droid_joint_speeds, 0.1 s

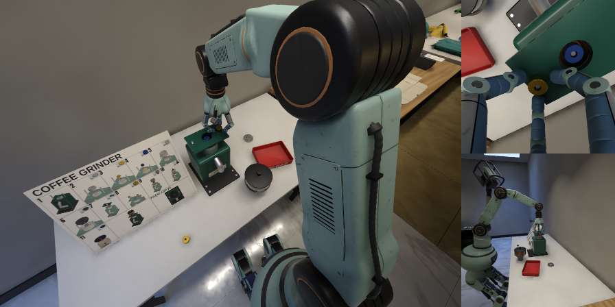R joints -6 18 90 -2 63 -30, 493 50 994, 0 -1 -100, 81 59 0, 34, tips 0 -25 146, 22 13 147, -22 12 146. Torso joints 213. Base. Head -22 53. Camera 44 182 1452, 55 -22 -80, -37 -93 0

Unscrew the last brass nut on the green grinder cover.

[-0.03, -0.03, 0.06, -0.07, -0.08, 2.25, 0.76, 0.000, 0.000, 0.000, 0.000, 0.000, 0.000, 0.000, 0.000, 0.000, 0.000, 0.000, 0.000, 0.00, 0.00, 0.00]
